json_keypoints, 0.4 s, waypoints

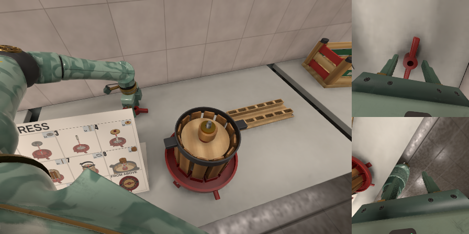R 367 -329 1105, 0 0 -100, -1 -100 0, 60. L 468 414 875, 0 0 -100, 93 37 0, 62. Base. Head 25 52. Camera 113 32 1434, 56 26 -79, 43 -90 0
{"right": {"points": [367.5, -328.9, 1224.8, 367.7, -288.8, 1104.8, 367.1, -368.6, 1104.7]}, "left": {"points": [467.9, 413.7, 995.0, 506.5, 428.8, 875.1, 430.0, 398.4, 874.9]}, "base": [0.0, 0.0, 0.000], "head": [0.444, 0.906]}

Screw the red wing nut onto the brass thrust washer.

{"right": {"points": [367.5, -329.0, 1224.7, 367.8, -288.9, 1104.8, 367.1, -368.7, 1104.6]}, "left": {"points": [468.2, 413.6, 991.5, 507.0, 428.7, 871.7, 430.6, 398.3, 871.4]}, "head": [0.441, 0.906]}
